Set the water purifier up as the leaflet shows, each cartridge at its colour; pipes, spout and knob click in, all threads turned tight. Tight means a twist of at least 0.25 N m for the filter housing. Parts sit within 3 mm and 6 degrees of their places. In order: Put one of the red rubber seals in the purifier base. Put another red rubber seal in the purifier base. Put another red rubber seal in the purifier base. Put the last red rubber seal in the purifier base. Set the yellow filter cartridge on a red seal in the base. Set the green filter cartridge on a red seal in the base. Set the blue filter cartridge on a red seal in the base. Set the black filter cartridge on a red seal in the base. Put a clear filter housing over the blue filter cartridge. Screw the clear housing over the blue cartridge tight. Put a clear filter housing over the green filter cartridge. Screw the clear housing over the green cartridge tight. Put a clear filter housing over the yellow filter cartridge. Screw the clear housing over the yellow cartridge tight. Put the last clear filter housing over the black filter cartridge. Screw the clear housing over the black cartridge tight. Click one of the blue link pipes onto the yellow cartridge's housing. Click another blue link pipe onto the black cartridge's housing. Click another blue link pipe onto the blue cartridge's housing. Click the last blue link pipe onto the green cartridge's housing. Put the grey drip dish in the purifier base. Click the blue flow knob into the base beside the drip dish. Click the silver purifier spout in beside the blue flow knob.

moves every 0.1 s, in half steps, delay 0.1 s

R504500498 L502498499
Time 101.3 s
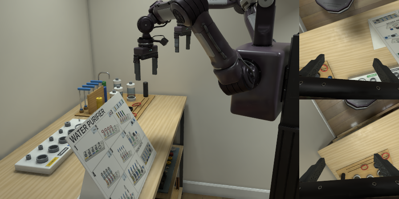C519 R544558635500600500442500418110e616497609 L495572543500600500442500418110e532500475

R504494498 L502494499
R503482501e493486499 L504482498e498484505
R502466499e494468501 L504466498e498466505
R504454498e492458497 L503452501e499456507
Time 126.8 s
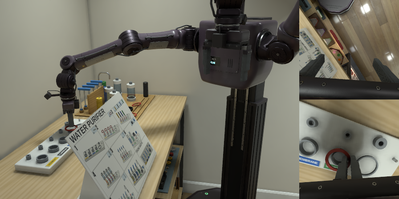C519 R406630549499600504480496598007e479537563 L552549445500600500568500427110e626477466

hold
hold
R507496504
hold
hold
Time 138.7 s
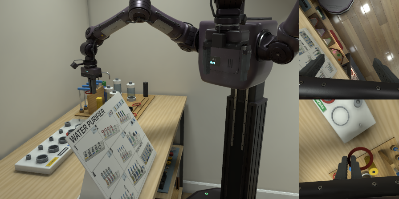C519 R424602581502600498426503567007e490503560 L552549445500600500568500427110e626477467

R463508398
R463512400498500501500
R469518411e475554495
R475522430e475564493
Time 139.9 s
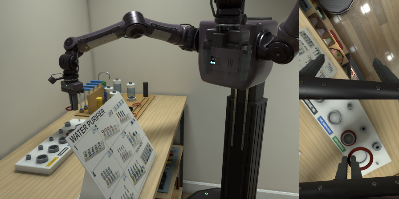C519 R412610549502600498426503567007e484518559 L552549445500600500568500427110e626477467

B504503500
B511508500
B519514500
B527519500
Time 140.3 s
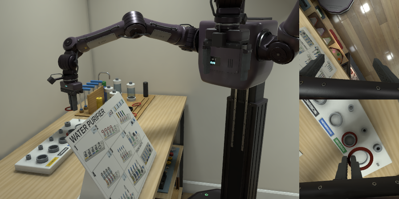C519 R411610545502600497426503567007e483518553 L551548441500600500568500427110e625477461

B533524501
B538528501
B542531500
B545532500
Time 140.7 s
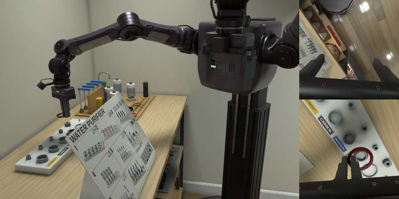C519 R407610524502600498426503567007e479518533 L547549419500600500568500427110e621477441

B545533501
B544533501
B543531500
B541529500
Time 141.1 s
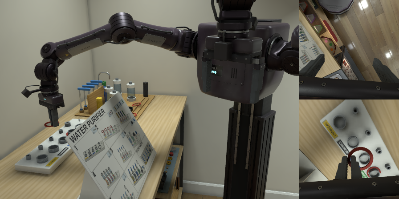C519 R403610502502600498426503567007e476518515 L544549398500600500568500427110e618477423

B536526501
B529522501
B523517500
B516511500
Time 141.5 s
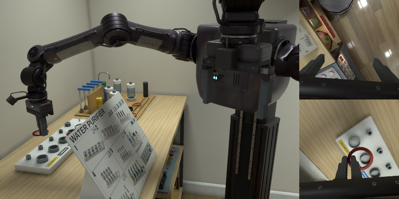C519 R400610483502600498425503567007e472518495 L540549379500600501568500427110e615477404

B508505500
hold
hold
hold
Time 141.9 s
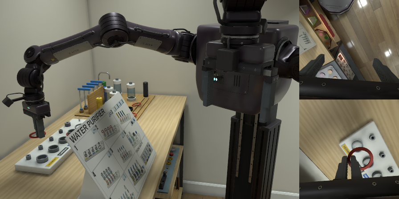C519 R399610481502600498426503567007e471517490 L540548377500600500568500427110e614477399

hold
hold
hold
hold
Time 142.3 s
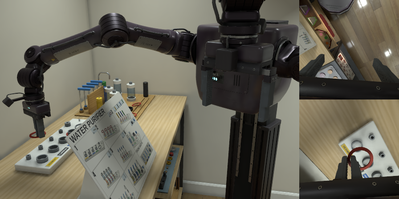C519 R399610480502600498426503567007e471518490 L539549376500600500568500427110e613477399

hold
R505512503
R505530503
R505550503e487548500
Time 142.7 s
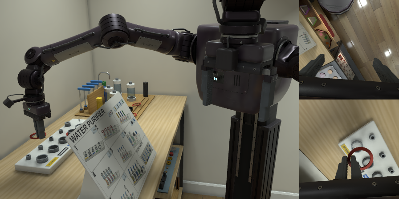C519 R399614481502600498426503567007e471520490 L540549377500600500568500427110e614477398

R503562503
R503560503
R505548503498502501500e491544505
R505534503e492538509
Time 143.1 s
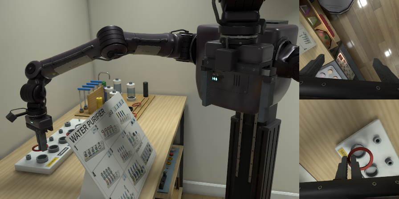C519 R399625481502600498426503567007e469527489 L539549376500600500568500427110e613477398

R504522501500500500500e492524509
R504508501e495516506
hold
hold
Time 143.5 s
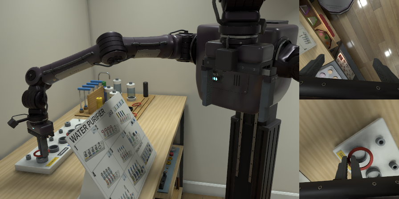C519 R399630481502600497426504567007e468532489 L540549376500600500568500427110e614477398

hold
R504498501
hold
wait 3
R504506501
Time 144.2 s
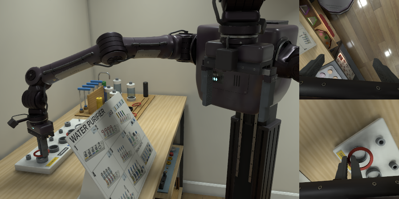C519 R399630481503600497426504567007e468533489 L540549376500600500568500427110e613477399

R504514501
R504514501
R504510499
hold
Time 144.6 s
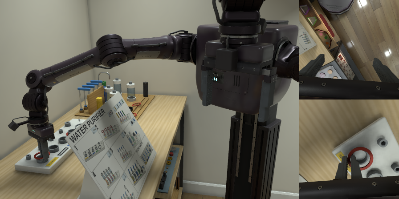C519 R399633481503600497426504567007e468535490 L539549376500600500568500427110e613477399

R504500501
hold
hold
R502498499
R501498498500500500510
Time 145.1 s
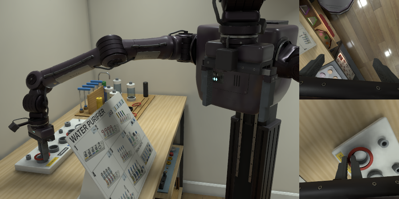C519 R399633481503600497426504567007e468535490 L540549376500600500568500427110e613477399

R502498499500500500509
hold
hold
hold
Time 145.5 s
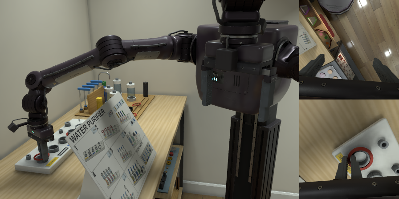C519 R399633481503600497426504567016e468535490 L539549376500600500568500427110e613477399

hold
hold
hold
R506478507
R511462516
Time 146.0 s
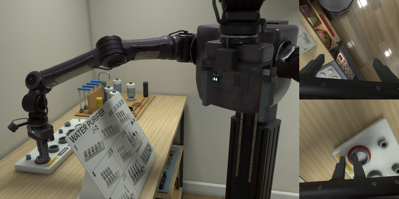C519 R399633481503600497426504567016e468535490 L539549376500600500568500427110e613477399

R525458543500496500500
R540462570500494500500
R547470586501494502500
R552478595502492501500
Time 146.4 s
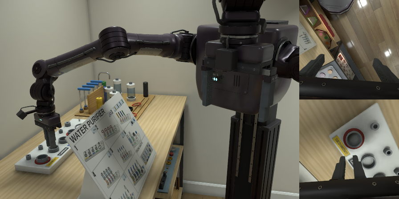C519 R406624495502600497424503564016e473526483 L540549376500600500568500427110e613477399

R550484598502492499500
R550486598499492498500
R548488598500492500500e496492507
R550490598502492499503e494482514
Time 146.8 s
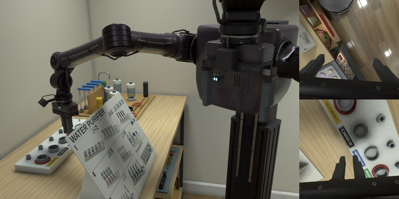C519 R416621514502600498420503560016e474525482 L540549376500600500568500427110e613477399

R552492597502494499500
R552494597500494500500
R550494598500492500500e481488535
R550494598502492499500e480482544 L502500499
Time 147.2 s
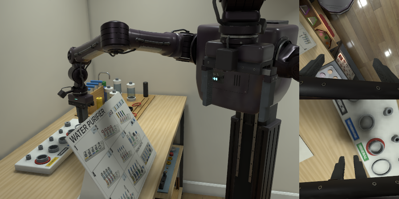C519 R426620535502600498417502556019e472523485 L540549376500600500568500427110e613477398

R550494598500492500500
R550494598500492500500e477498549
R550496598502492501500e479490556
R550496596502492501500e480496558
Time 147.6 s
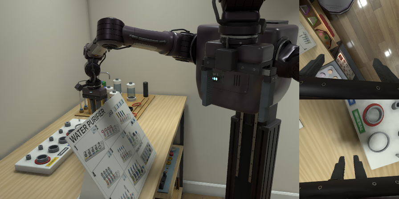C519 R438619560501600499413502550019e466520500 L539549376500600500568500427110e613477398

R552496595500494500500
R552496597500494500500e482502572
R550496598500492500500e488492577
R550496598500492500500e490500578
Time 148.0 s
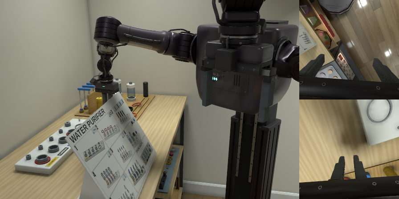C519 R448619578501600499411502545019e463520511 L539549376500600500568500427110e613477398

R550498598501492502500e493512580
R552500597502492501500e497518580
R550498596502492499500e506508588
R550498596500494500500e515496592
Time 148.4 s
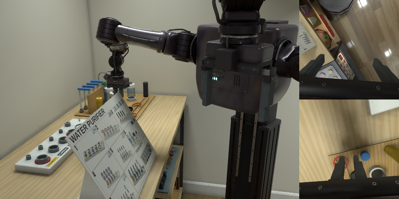C519 R459619600501600500408501540019e461522530 L539549376500600500568500427110e613477398

R552502595501494502500
R552504597501492502500
R550502598501492502500
R550504596501494502500e539514588
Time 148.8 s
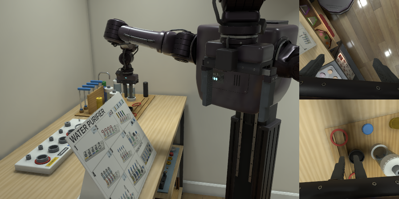C519 R469619622501600499406501534019e465524551 L540549376500600500568500427110e613477398

R549510594502494501500e548518590
R549516594502492501500
R543518581500494500500
R534522563500496500500
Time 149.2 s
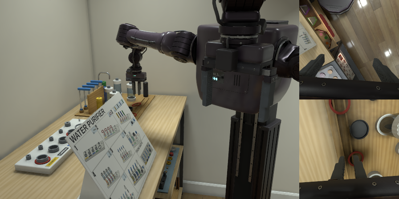C519 R480622642500600500404500529019e476530571 L540549376500600500568500427110e613477398

R520526538501496502500
R512524517
R504512505
hold
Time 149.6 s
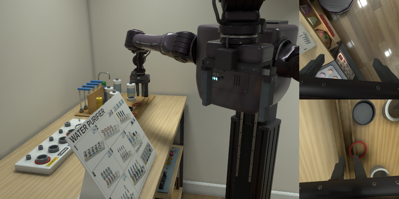C519 R483628650500600499404500527019e483537580 L539549376500600500568500427110e613477398

R502498499
hold
R502502501
R502514501
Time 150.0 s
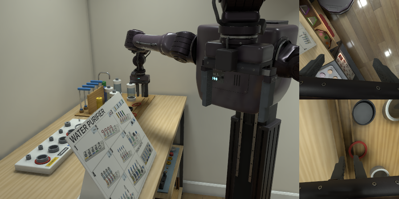C519 R483628650500600499404500527019e484537580 L539549376500600500568500427110e613477398

R502530501
R502542499
R502546499
R502536499502500499500
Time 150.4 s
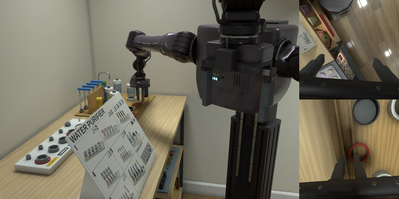C519 R483636650500600499404500527019e485539581 L539549376500600500568500427110e613477398

R504524499
R504510499
hold
hold
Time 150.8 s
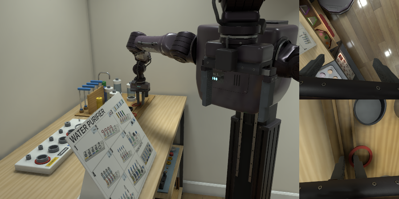C519 R483640650500600500404500527019e486540582 L539549376500600500568500427110e613477398

R502498499500500500481
hold
hold
hold
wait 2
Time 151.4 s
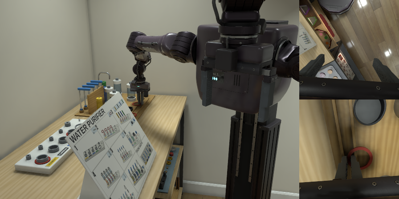C519 R483640650500600500404500527007e486540582 L539549376500600500568500427110e613477398

hold
hold
R501480498
R497460490
R480454462
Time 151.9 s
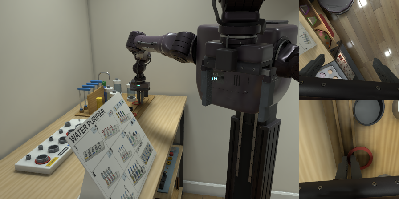C519 R483638649500600500404500527007e485539582 L539549377500600500568500427110e613477398

R465458431
R455464411
R455474405
R452480404
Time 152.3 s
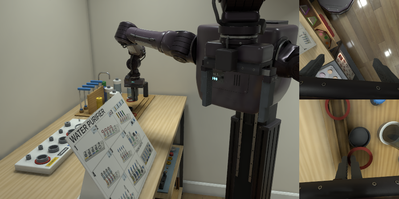C519 R474629634500600501404500527007e475528569 L539549376500600500568500427110e613477398

R453484406
R452486404
R452486404498500499500
R450488404
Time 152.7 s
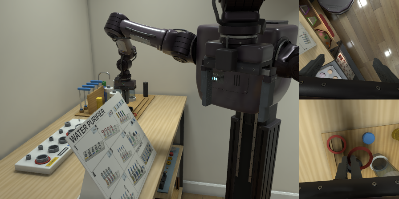C519 R463626612500600500404500527007e467518551 L539549376500600500568500427110e613477398

R450490404
R452490404
R452490404
R452490402499500498500
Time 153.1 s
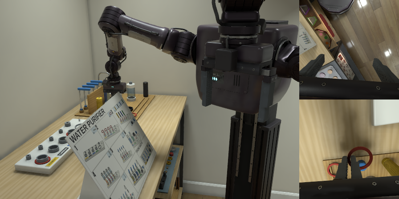C519 R451624588501600500404501527007e465511529 L539549376500600500568500427110e613477398

R450490402
R450492404e512478442
R450494404e515478447
R452494404e514484450
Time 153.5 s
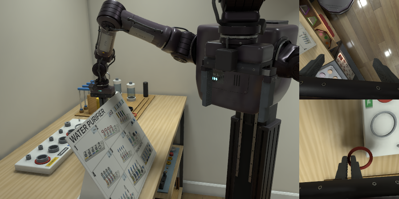C519 R439623567502600500404502528007e467506515 L539549376500600500568500427110e613477398

R450494404e515488452
R450494402
R450494402
R452496402499500498500
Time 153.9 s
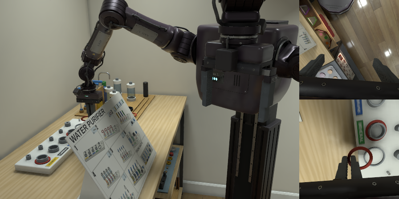C519 R429622548502600500404502528007e470504508 L539549376500600500568500427110e613477398

R452498404
R450500404e503506482
R450502404
R450504404
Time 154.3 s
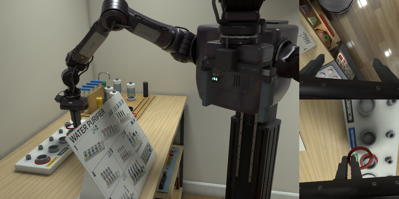C519 R416622523503600500404503528007e471505501 L539549376500600500568500427110e613477398

R453510408e491544469
R459516418498500501500e490558466
R469522432e487560477
R482526462e490550486
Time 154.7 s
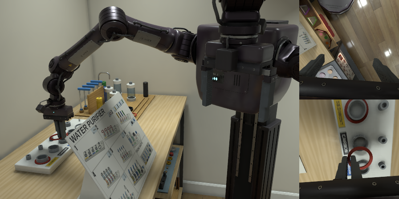C519 R406626505504600499404504528007e469516494 L539549376500600500568500427110e613477398

R493524485e493542490
R501512496
hold
hold
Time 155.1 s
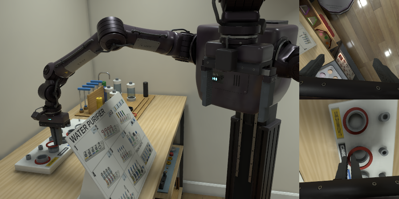C519 R405630503503600499404503528007e469521493 L539549376500600500568500427110e613477398

R502498501
hold
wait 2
R501498502
hold
